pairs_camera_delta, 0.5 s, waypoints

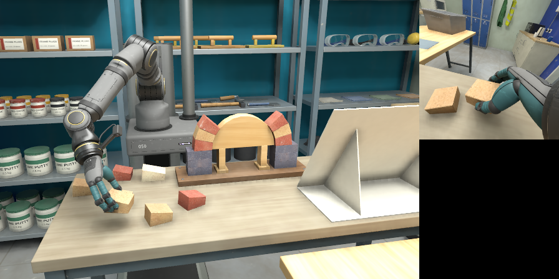R -214 139 751, 55 80 23, -3 29 -96, 44, tips 13 12 105, 17 68 105, 3 68 106. Base. Camera 423, -1 -95 -30

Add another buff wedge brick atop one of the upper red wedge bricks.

position x=+99 y=-156 z=+76 rotation rx=-0.1 ry=-10.0 rz=+15.4 grip=-14 thumb thumb_x=+2 thumb_y=+28 thumb_z=-7 index index_x=+0 index_y=-18 index_z=-3 middle middle_x=+0 middle_y=-11 middle_z=-2 | base forward=+0 left=+0 turn_left=+0.0
